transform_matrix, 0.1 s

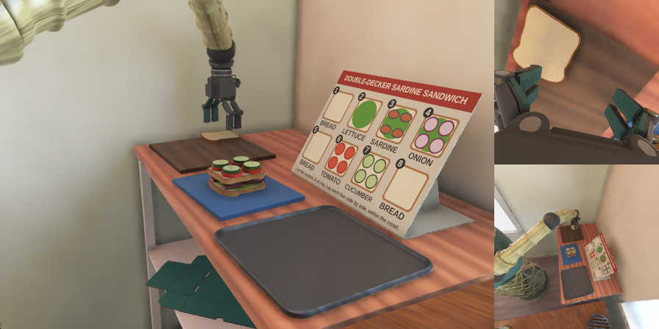R 878 145 79, -1 0 -100, -8 -100 0, 112. Base. Camera 40 -897 394, 64 70 -32, 74 -67 0
matrix: 0.996 -0.085 -0.011 0.878 -0.085 -0.996 -0.001 0.145 -0.011 0.002 -1.000 0.079; gripper: 0.112
base: 0.000 0.000 0.000

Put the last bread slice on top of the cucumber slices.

matrix: 0.985 -0.171 -0.005 0.906 -0.171 -0.985 0.007 0.181 -0.006 -0.006 -1.000 0.062
